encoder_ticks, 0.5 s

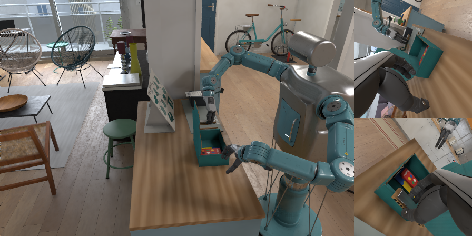R joints 115 41 -121 94 -49 41 120, 521 -140 976, 14 -1 -99, 3 100 -1, 21, tips 15 27 124, 20 62 125, 4 62 125. L joints 58 62 -42 95 112 -64 -82, 528 268 1005, 43 -20 -88, 8 98 -18, 62, tips 15 -8 124, 21 -85 125, 4 -86 125. Torso joints 300. Base. Camera 809 1114 1737, -7 -86 -50, -100 10 -2
3359,2510,673,3115,1490,2510,3411,21,15,27,124,20,62,125,4,62,125,2707,2748,1566,3131,3317,1316,1110,62,15,-8,124,21,-85,125,4,-86,125,300,0,0,2048

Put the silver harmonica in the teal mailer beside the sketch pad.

3292,2352,675,3029,1476,2429,3468,6,15,40,120,20,53,122,5,57,123,2706,2749,1566,3132,3317,1317,1110,63,15,-8,124,22,-85,125,4,-86,125,300,0,0,2048
